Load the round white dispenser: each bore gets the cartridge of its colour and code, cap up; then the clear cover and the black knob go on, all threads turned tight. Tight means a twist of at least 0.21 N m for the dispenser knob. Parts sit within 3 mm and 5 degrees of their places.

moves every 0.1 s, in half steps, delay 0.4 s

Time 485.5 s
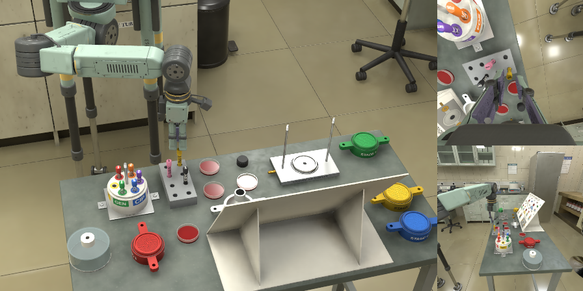C542 R480800585500600500504500600023e392747601

R502532498
R502530500500500500487
R500518500
R500508500
hold
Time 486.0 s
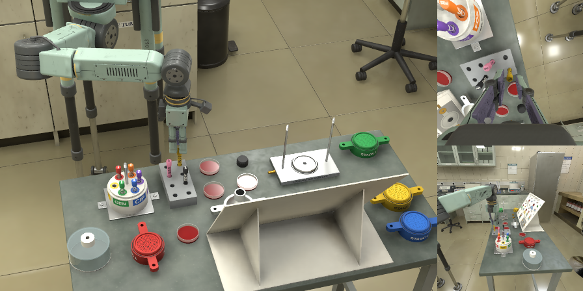C542 R480803585500600500504500600023e392748601

R500502500
hold
R500502498500500500497
hold
hold
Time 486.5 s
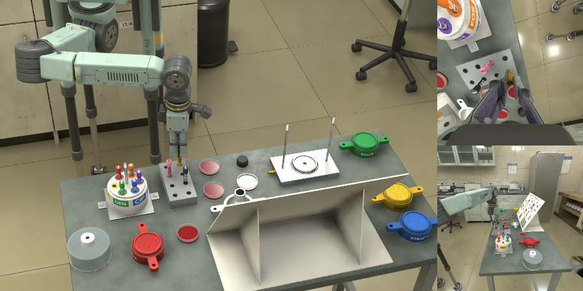C542 R481807585500600500504500600011e392750600

hold
R498476500
R498448500
R496418498500492500500
R491402493500484500500
R474396481500478500500
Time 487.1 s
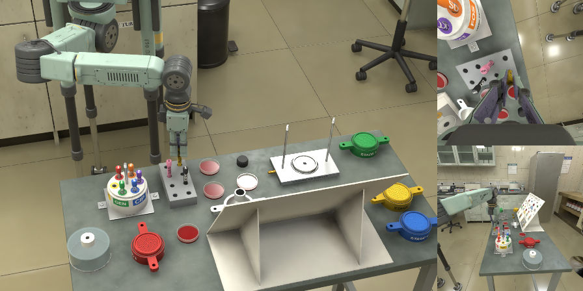C542 R481806585500600500504500600011e392750600

R457404469500476500500
R439420455500474500500
R426436447500474500500
R416454442500474502500
R413466437500476502500
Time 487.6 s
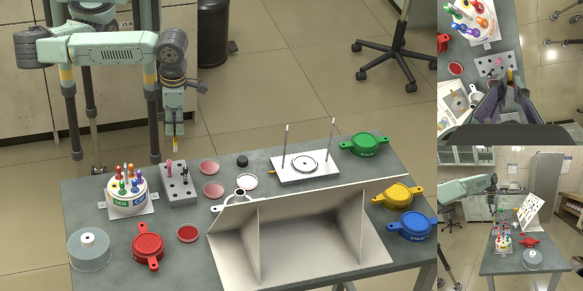C542 R477784582500600500493500600011e392743603

R411478433500476502500
R411492435500476500500
R422518445500476500500
R437542454498478500500
R461570471498478502500e467528504
